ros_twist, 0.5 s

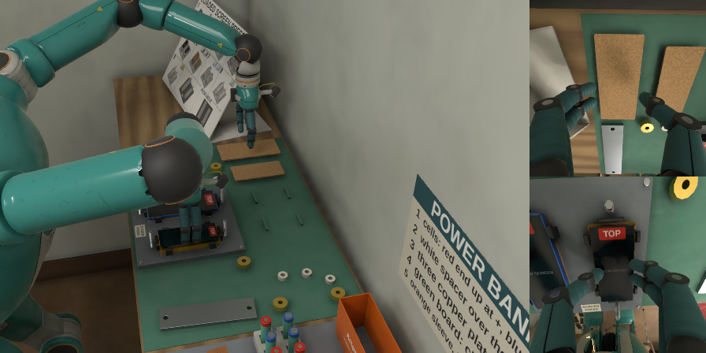R 418 -63 868, -3 -4 -100, 1 -100 4, 36, tips 0 -29 146, 12 24 147, -12 24 147. L 618 269 877, 0 0 -100, -4 -100 0, 59, tips 0 39 145, 12 -37 147, -12 -37 147. Base. Camera 331 -1036 1690, 20 79 -58, 97 -24 1

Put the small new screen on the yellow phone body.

right_twist: {linear: {x: 0.004, y: 0.005, z: -0.006}, angular: {x: 0.03, y: -0.01, z: 0.00}}
right_gripper: {position: 0.021}
right_thumb: {thumb_x: 0.000, thumb_y: 0.000, thumb_z: 0.000}
right_index: {index_x: 0.000, index_y: 0.000, index_z: 0.000}
right_middle: {middle_x: 0.000, middle_y: 0.000, middle_z: 0.000}
left_twist: {linear: {x: 0.000, y: 0.000, z: 0.000}, angular: {x: 0.00, y: 0.00, z: 0.00}}
left_gripper: {position: 0.059}
left_thumb: {thumb_x: 0.000, thumb_y: 0.000, thumb_z: 0.000}
left_index: {index_x: 0.000, index_y: 0.000, index_z: 0.000}
left_middle: {middle_x: 0.000, middle_y: 0.000, middle_z: 0.000}
cmd_vel: {linear: {x: 0.000, y: 0.000}, angular: {z: 0.000}}
